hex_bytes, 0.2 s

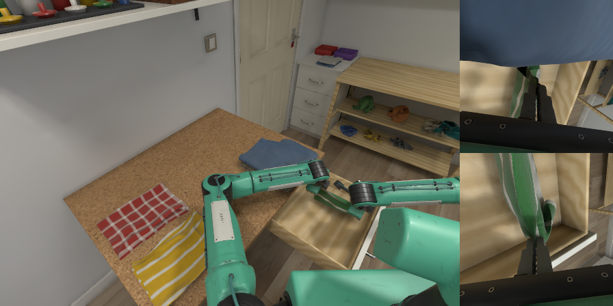R 489 789 530, 39 86 33, 58 -51 64, 3. L 357 786 649, 32 87 38, 56 -50 66, 4. Base. Camera 1555, -3 66 75, 100 4 0

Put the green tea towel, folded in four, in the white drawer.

7FF7178387EF7FE7F6F6080472C8357EF7F27FEFFF800800800
